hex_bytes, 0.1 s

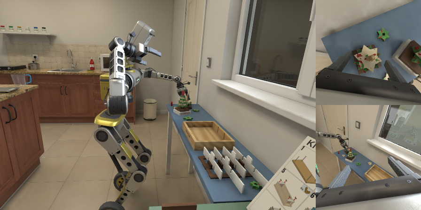R -33 41 1020, 75 29 59, 66 -42 -63, 110. L 274 425 1642, 42 87 -28, -57 1 -82, 99. Base. Camera 1276, 1 28 96, 100 -3 0

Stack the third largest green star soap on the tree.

8008008008008008000007FA88175F8008008001A1800800800
